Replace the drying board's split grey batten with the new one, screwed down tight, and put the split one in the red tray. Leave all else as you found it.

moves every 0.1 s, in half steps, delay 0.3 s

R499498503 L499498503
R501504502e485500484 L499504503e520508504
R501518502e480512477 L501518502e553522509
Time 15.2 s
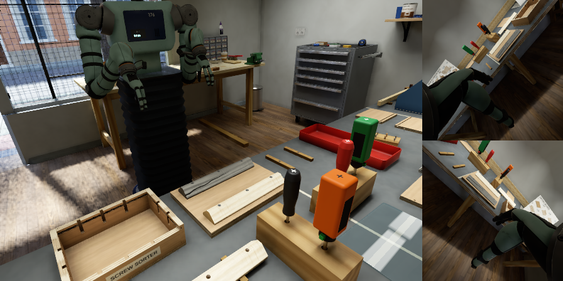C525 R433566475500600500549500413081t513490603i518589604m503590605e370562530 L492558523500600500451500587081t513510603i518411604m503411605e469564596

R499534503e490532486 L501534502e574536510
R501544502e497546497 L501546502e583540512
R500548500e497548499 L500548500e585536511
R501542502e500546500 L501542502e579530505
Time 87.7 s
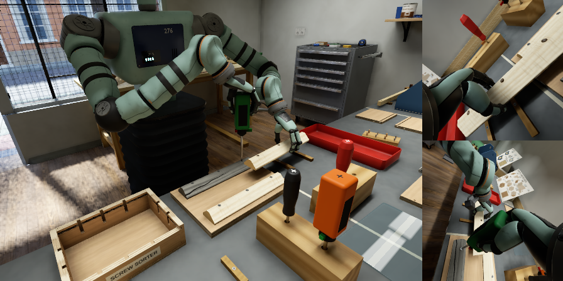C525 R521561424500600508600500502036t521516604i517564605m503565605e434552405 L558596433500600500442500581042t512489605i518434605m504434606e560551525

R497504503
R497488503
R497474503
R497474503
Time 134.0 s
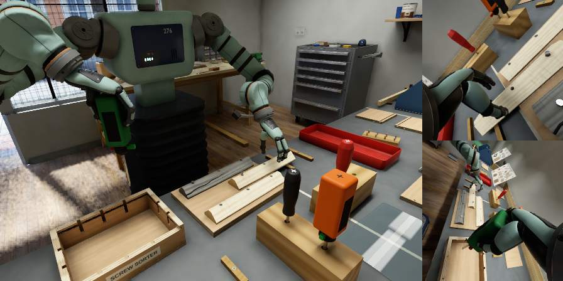C525 R448544370499600508600500503036t521516604i517565605m503565605e366529393 L545598423500600500441500581054t512494605i518428606m503428606e554558514

hold
L483488499t500496500i500504500m500506500
R501492504503500501500 L464478492t500490500i500509500m500511500
L445470484499498498500t500489500i500510500m500512500
R501494502500500500500 L428468476t500490500i500511500m500512500
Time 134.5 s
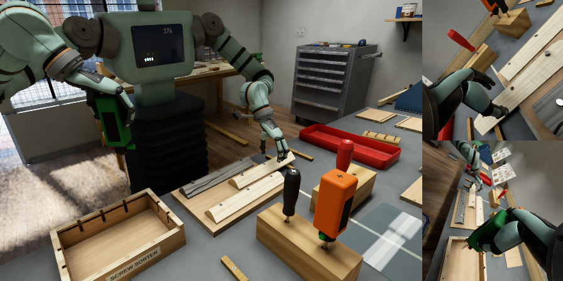C525 R448544370499600508600500503036t522516604i517564605m503564605e366529393 L544597423500600500441500581053t513494605i518428606m503428606e553558513

R499496503 L415476470t500490500i500506500m500506500
L410486465t500496500i500507500m500504500e449518436
L409496463t500496500e444514436
L409500463500500500500t500495499i500506499m500503499e439512437
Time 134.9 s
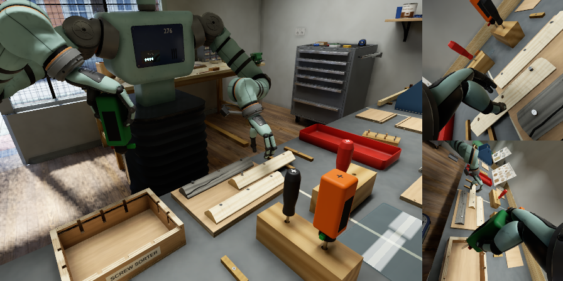C525 R449544370499600509600501503036t522516604i517564605m503564605e366528393 L533592419500600499440501580032t513484605i518438606m503440606e548561506

L409504463t500498500i500501500m500501500e436508440
L409504463e434502443
L412502465e435496447
L414500466i500499500e438492450
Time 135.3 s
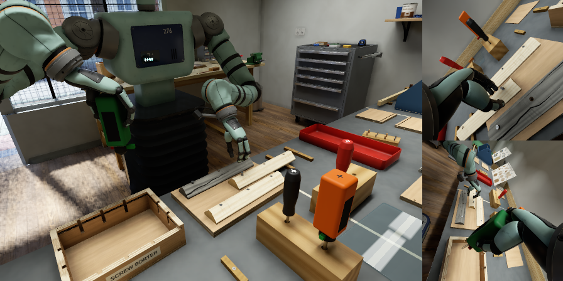C525 R448544370499600509600501503036t522516604i517564605m503564605e366529393 L513591411501600500440500580021t513478605i518445606m503444606e536565493

L426502471e447490458
L442500476e458488465
L457500484e476482470
L470498490e494478473
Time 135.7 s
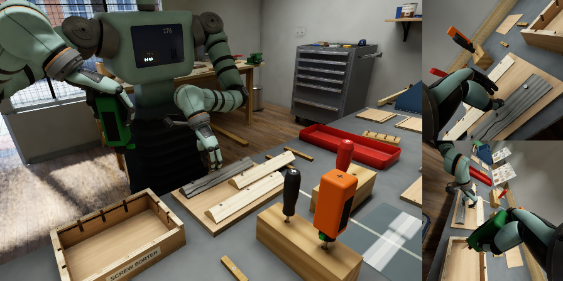C525 R448544370499600509600501503036t522516604i517564605m503564605e366529393 L491593401501600500440500580020t513477605i518445606m503444606e518564479

Le501484483
hold
hold
hold
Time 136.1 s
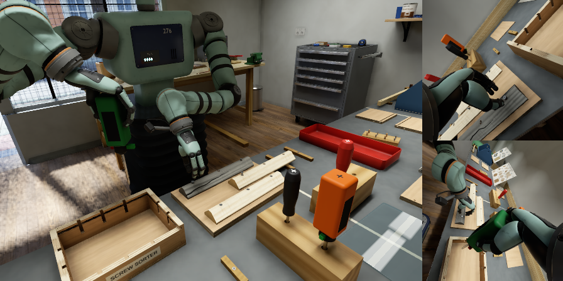C525 R448544370499600509600501503036t522516604i517564605m503564605e366528393 L482594397501600500440501580020t513477605i518444606m503444606e515561474

hold
hold
hold
hold
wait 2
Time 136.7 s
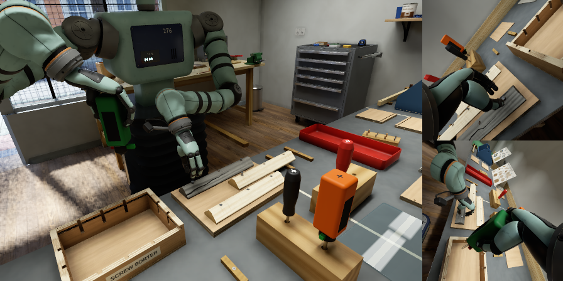C525 R448544370499600509600501503036t522516604i517564605m503564605e366528393 L482594397501600500440501580020t513477605i518444606m503444606e515561474

hold
L501510504
L501520502
L501520502
L501518502
Rt498524493 L501512502
L501506502
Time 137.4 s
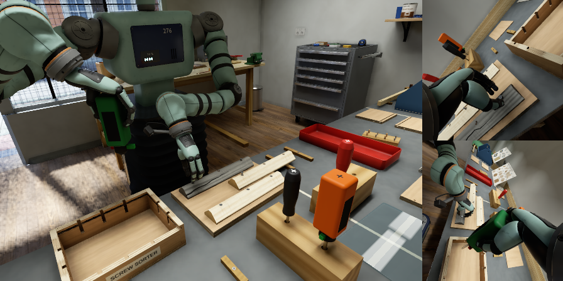C525 R448544370499600509600501503036t522516604i517564605m503564605e366528393 L482597397501600500440501580020t513477605i518444606m503444606e516561474

hold
hold
hold
Lt500493500i500506500m500506500
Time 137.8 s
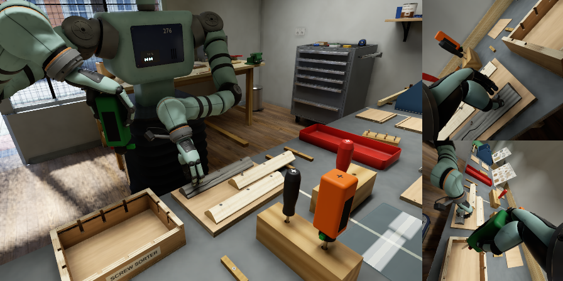C525 R448544370499600509600501503036t521516604i517564605m503564605e366528393 L482600397501600500440501580020t513477605i518444606m503444606e515561474

hold
Lt500493499i500507499m500506499
Lt500493499i500507499m500506499
Lt500494500i500506500m500506500
hold
Lt500501500i500505500m500501500
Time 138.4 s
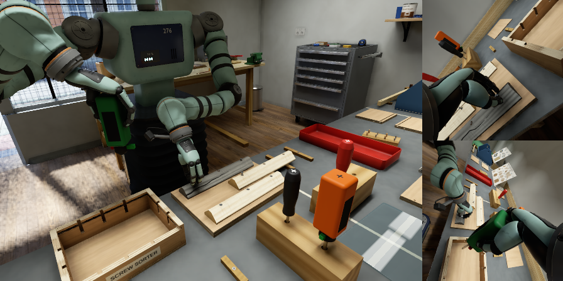C525 R448544370499600509600501503036t521516604i517564605m503564605e366528393 L482600397501600500440501580009t513471605i518450606m503450606e516561474

Lt500496498i500502499m500501499
Lt500492496i499504497m500502498
Li499503498
Lt500494498i500503498m501504499
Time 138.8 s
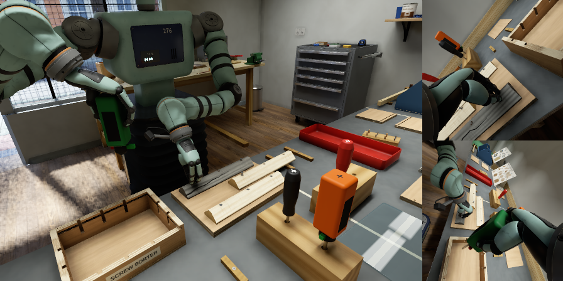C525 R448544370499600509600501503036t521516604i517564605m503564605e366528393 L482600397501600500440501580001t513468605i518455606m503454606e516561474

Lt500495499m501503499
Li500503499
Lt500494499i500504499m500503499
Lt500493498
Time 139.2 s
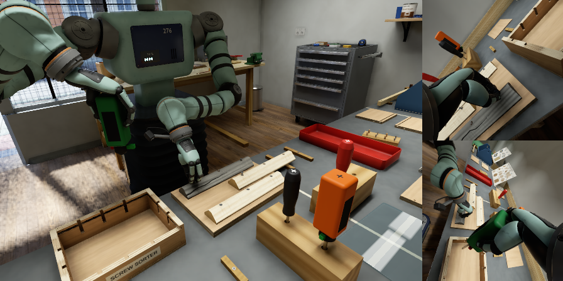C525 R448544370499600509600501503036t521516604i517564605m503564605e366528393 L482600397501600500440501580000t513464603i517457605m503455605e516561474

Li499505498
hold
hold
L501496504
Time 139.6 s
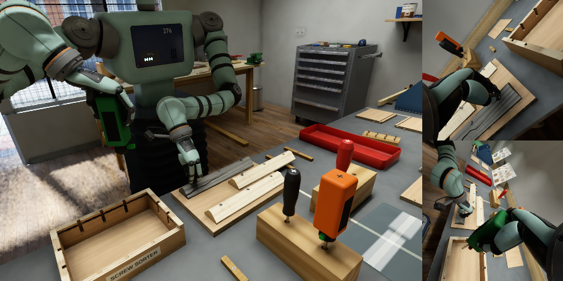C525 R448544370499600509600501503036t521516604i517564605m503564605e366529393 L482599397501600500440501580000t513464604i518456606m504456605e515561474

L501492504
L501488502t501495498
Rt500524494 L501486502t501498499i500503499m500501500
hold
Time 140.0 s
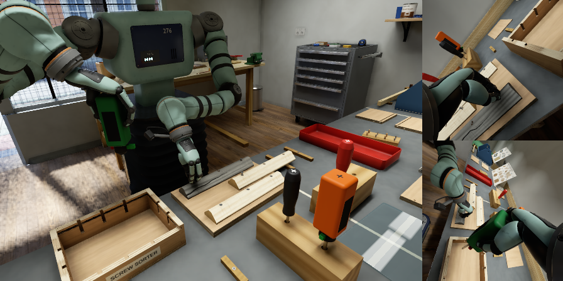C525 R448544370499600509600501503036t521516604i517564605m503564605e366529393 L482599397501600500440501580000t513463604i517456605m503457605e516561475

Lt501497499
Lt501496499i500504499
Lt501495498i500505498m500501499
Lt501494498
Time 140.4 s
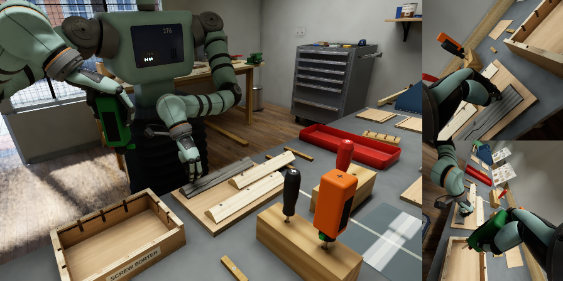C525 R449544370499600509600501503036t521516604i517564605m503564605e366528393 L482598397501600500440501580000t512464604i518456605m503457605e515561474

Li499505498
L499494504t501498500i499502499m500499500
L499484504m500500501
L501474504i500503499m500500501e501494491
L501472502m500501500e505490488
L501476502t501497499e505488488
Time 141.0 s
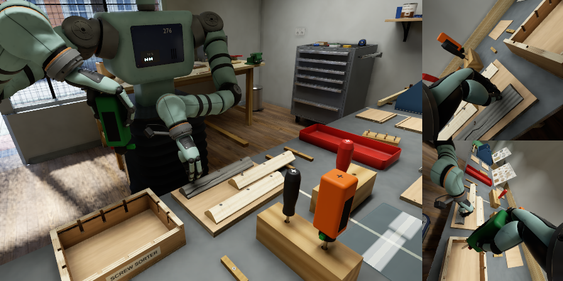C525 R448544370499600509600501503036t522516604i517565605m503564605e366528393 L482596397501600500440501580000t512464604i517456605m503457605e515561474

L501484504e504492492
hold
hold
hold
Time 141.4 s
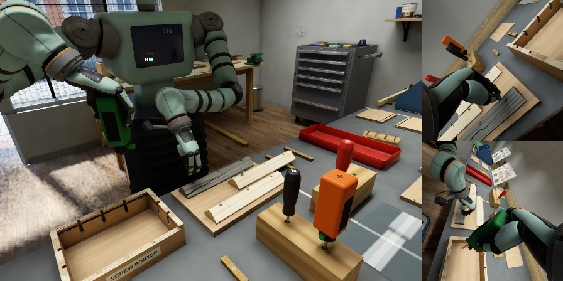C525 R448544370499600509600501503036t522516604i517565605m503564605e366528393 L482592397501600500440501580000t513464604i518456605m503457605e517559473

Lt501498500i500501500m500501499
Lt500509502i500489503m501505494
Lt500522503i499474503m501511479
Lt498535501i496465500m502508466
Lt500538498i496470498m501502467
Lt501529496i496481496
Li497488496
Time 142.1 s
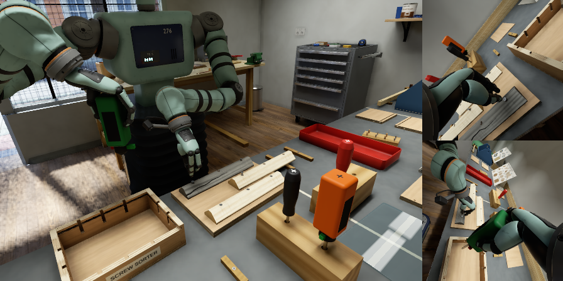C525 R448544370499600509600501503036t522516604i517565605m503564605e366529393 L482592397501600500440501580010t513476607i518440609m504466592e517559473

Lm500498497
Lt500503499m500498497
Lt500494501i500501500
L501498502500506500500t500490499i500506497
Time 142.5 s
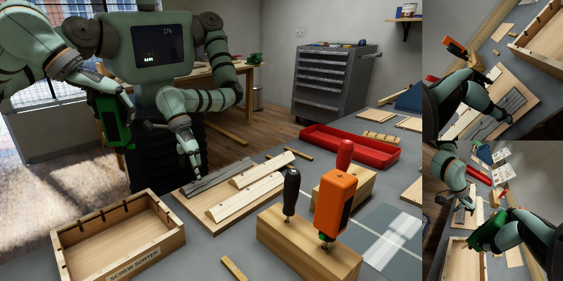C525 R448544370499600509600501503036t522516604i517565605m503564605e366529393 L482592397501600500440501580055t513509604i513417606m505465565e517559473

L501500502500514500500t500486494i500510491
L501500504500522500500t500487487i500508489
L499502504501530502500t500489488i501509488
L501502504501534502500t500490492i501509493
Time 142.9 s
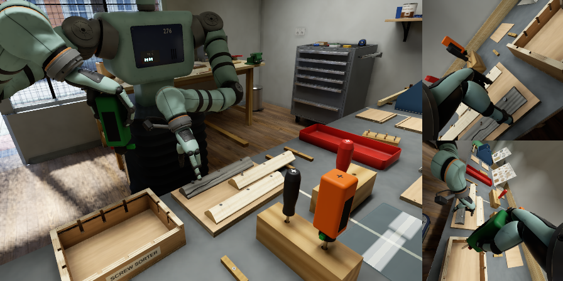C525 R448544370499600509600501503036t522516604i517565605m503564605e366529393 L482592397501600500442500581051t513505604i513419606m505463562e517559473

L501502504500534500500t500490496i501510496
L501502504500536500500t501490499i501509499e540478500
L501502504501536502500t501489500i501508500
L501502502499536503500t500500499i500502499
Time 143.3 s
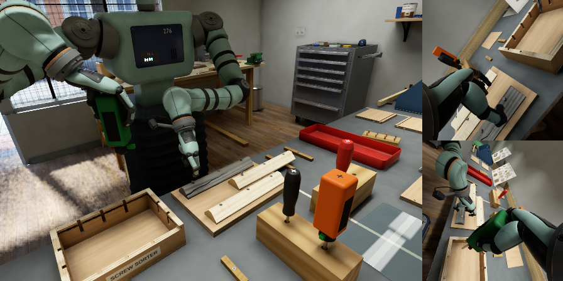C525 R449544370499600509600501503036t522516604i517565605m503564605e366529393 L482593397501600500460500592029t513490592i513432593m505463562e524557473

L501504504499536503500t499505500i500501500
L503502503501536502500t500501500i500504500
L503502503501534502500t500499500
L501502504500530500500t500496500
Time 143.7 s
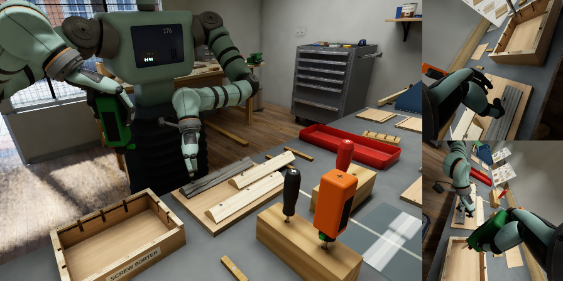C525 R448544370499600509600501503036t522516604i517565605m503564605e366529393 L482595397501600500490500599015t514480590i514441591m505463562e534552474

L501500502500524500500t500496500
L501500502501518502500t501496500
L501498504501512502500t500500499i500501500
L501498504500506500500t500499499i500503499m500500499
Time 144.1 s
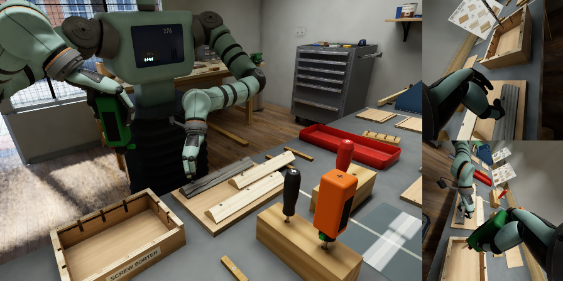C525 R449544370499600509600501503036t522516604i517565605m503564605e366529393 L483596397500600500512500599014t514481591i514445592m505463562e537550474

Lt500499500i500501500m500500501
Lt500498500i500502499m500501500
L499496503i500499500m500500501
hold
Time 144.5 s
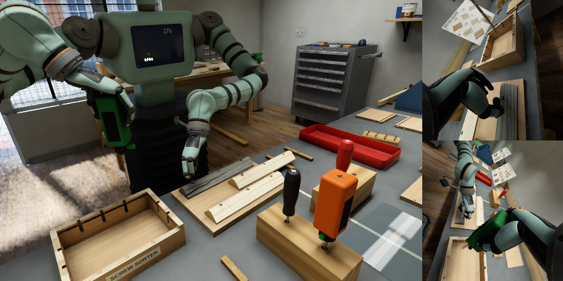C525 R448544370499600509600501503036t522516604i517565605m503564605e366529393 L483596397500600500522500598011t514478590i515446592m505463562e539548474

hold
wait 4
L501512504
L503526503
L503526501
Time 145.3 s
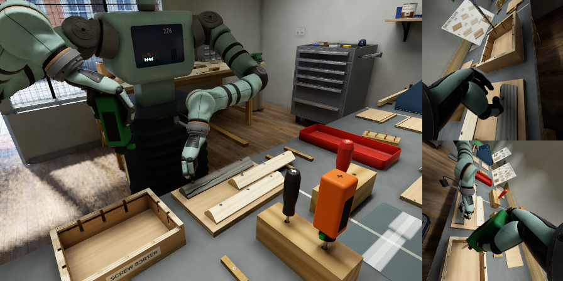C525 R449544370499600509600501503036t522516604i517565605m503564605e366529393 L483596397500600501522499598009t514476590i515446591m505463562e539548474

L501522504
L501514504
L501508502
hold
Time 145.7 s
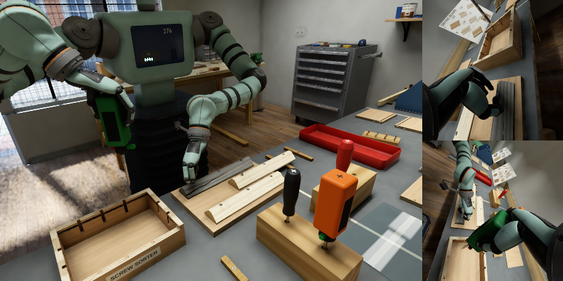C525 R448544370499600509600501503036t522516604i517565605m503564605e366529393 L483601397500600501522499598009t514476590i515446591m505463562e538550475

hold
Li500499501
hold
Lt501498501i500502501
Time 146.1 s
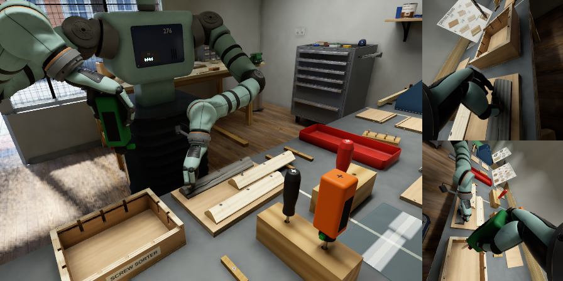C525 R448544370499600509600501503036t522516604i517565605m503564605e366529393 L483604397500600501522500598009t514476590i515446591m505463562e537551476

Lt500496500i500504500
Li500505500
Lt500496500i500505500
Li500505500
Li500505500
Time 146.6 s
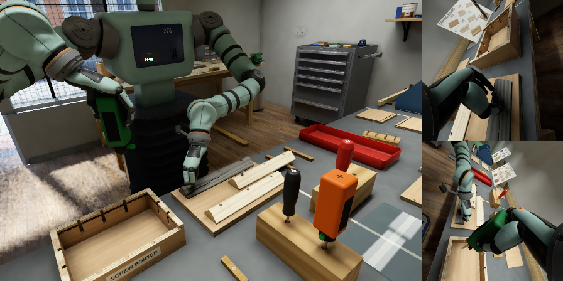C525 R448544370499600509600501503036t522516604i517565605m503564605e366529393 L483604397500600500522500598005t514473590i515449591m505463562e537551476

Lt500498500i500505500
Lt500501500i500501500
Lt500499499i500501499m500500499
Lt501497498i501502498m500500497
